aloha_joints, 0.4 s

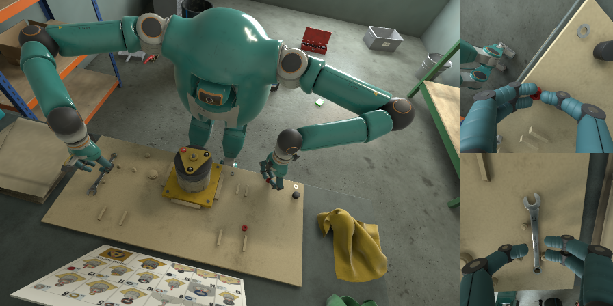R joints 78 80 -62 111 -92 82 -41, 460 -302 53, 0 1 -100, 1 -100 -1, 22, tips 0 -20 130, 12 19 131, -12 19 131. L joints 74 91 -70 142 -103 73 109, 309 271 22, 0 0 -100, 81 59 0, 7, tips 0 14 129, 12 -7 130, -12 -13 132. Torso joints 429. Base. Camera 774 139 766, -59 -4 -81, -23 97 12
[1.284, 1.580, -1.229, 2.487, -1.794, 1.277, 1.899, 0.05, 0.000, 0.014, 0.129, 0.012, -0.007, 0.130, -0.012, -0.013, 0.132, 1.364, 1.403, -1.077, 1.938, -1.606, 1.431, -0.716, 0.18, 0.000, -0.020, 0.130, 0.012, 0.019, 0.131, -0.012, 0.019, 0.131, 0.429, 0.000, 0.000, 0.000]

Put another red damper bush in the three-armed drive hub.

[1.421, 1.528, -1.188, 2.495, -1.653, 1.385, 1.957, 0.00, 0.000, 0.008, 0.127, 0.012, -0.004, 0.129, -0.012, -0.004, 0.126, 1.363, 1.402, -1.078, 1.935, -1.607, 1.430, -0.718, 0.18, 0.000, -0.021, 0.130, 0.012, 0.019, 0.131, -0.012, 0.019, 0.131, 0.430, 0.000, 0.000, 0.000]
